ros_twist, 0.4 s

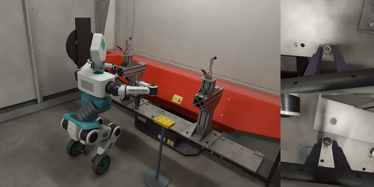R 377 -238 44, 0 0 -100, 100 -1 0, 30. L 594 298 43, 0 0 -100, -14 99 0, 30. Base. Camera -1185 -1350 1043, 75 52 -41, 60 -80 7

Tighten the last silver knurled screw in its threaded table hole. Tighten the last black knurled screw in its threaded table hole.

right_twist: {linear: {x: 0.000, y: 0.000, z: -0.005}, angular: {x: 0.00, y: 0.00, z: 2.26}}
right_gripper: {position: 0.030}
left_twist: {linear: {x: -0.001, y: 0.001, z: -0.004}, angular: {x: -0.01, y: -0.01, z: 2.23}}
left_gripper: {position: 0.030}
cmd_vel: {linear: {x: 0.000, y: 0.000}, angular: {z: 0.000}}
